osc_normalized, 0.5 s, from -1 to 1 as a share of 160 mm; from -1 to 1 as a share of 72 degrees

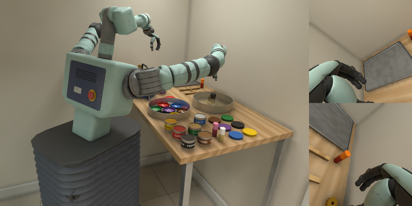R 757 -236 107, 8 -14 -99, 85 52 0, 38, tips 13 14 105, 20 64 105, 6 65 105. L 646 156 246, 0 0 -100, -100 9 0, 34, tips 13 -16 105, 20 -63 105, 6 -62 106. Base. Camera -576 -786 503, 73 56 -38, 62 -79 3

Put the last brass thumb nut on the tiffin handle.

[0.062, -0.040, -0.338, 0.001, 0.001, -0.003, 0.06, 0.000, 0.000, 0.000, 0.000, 0.000, 0.000, 0.000, 0.000, 0.000, 0.000, 0.000, 0.000, 0.000, 0.000, 0.000, 0.15, 0.000, 0.000, 0.000, 0.000, 0.000, 0.000, 0.000, 0.000, 0.000, 0.000, 0.000, 0.000]
